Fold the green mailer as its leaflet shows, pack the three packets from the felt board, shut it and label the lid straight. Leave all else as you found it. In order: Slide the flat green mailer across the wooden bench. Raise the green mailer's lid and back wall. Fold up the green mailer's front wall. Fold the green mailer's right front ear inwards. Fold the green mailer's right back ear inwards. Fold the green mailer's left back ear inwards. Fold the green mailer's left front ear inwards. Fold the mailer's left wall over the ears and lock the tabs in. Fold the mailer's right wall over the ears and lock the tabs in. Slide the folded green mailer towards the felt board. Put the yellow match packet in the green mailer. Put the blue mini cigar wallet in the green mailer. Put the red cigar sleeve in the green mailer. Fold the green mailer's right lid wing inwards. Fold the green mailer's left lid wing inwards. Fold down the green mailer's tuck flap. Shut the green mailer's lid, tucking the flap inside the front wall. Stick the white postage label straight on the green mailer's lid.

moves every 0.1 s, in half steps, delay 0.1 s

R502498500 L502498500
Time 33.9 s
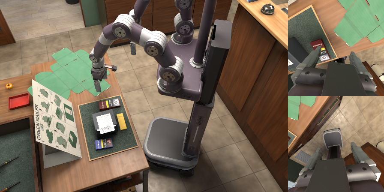C551 R486771566500600500525500597094e524655567 L437788506500600500525500597094e477676494

B501497502
B504491508
B507482517
B511473525
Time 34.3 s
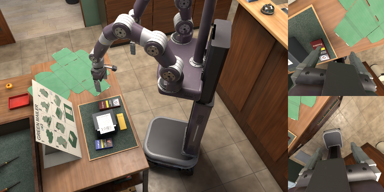C551 R484771567500600500523500597094e523655570 L436788506500600501522500598094e477676496

B515464533
B518456540
B521450546
B524445551
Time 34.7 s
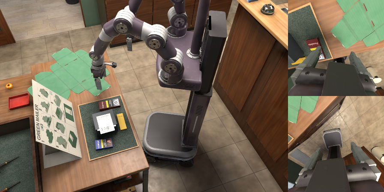C551 R476771578500600500511500599094e514655585 L435788512500600500511500599094e477676506

B525442554
B527438557
B528436559
B528436559
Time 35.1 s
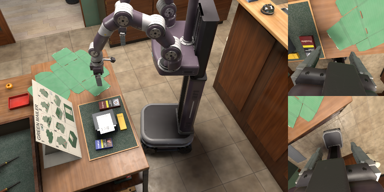C551 R461771591500600500495500600094e498655604 L433788519500600500494500600094e475676520

B527438557
B526441555
B524445551
B521450546
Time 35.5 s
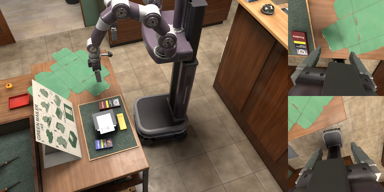C551 R445771602500600499478501598094e479655620 L428788527500600500478500597094e470676534

B518456540
B514464533
B512471526
B508481518
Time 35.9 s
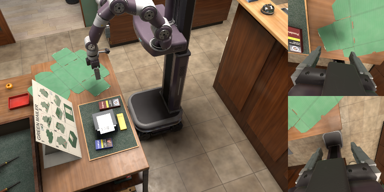C551 R434771607500600499468501595094e466655629 L426788530500600500468500595094e467676542

B504491509
hold
hold
hold
